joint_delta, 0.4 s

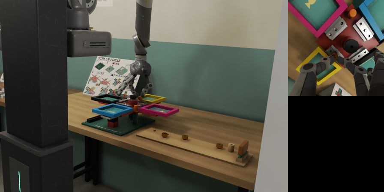R joints 4 57 20 99 -45 34 -107, 597 115 938, 1 0 -100, -73 68 -1, 5, tips 0 -16 174, 30 114 165, 0 12 176, -30 113 166. Torso joints 976. Base. Camera -595 -775 1267, 79 57 -22, 59 -80 5

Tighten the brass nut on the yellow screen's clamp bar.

R421487401490672476933495t500507498i500488508m500488495r500488507 B500500500
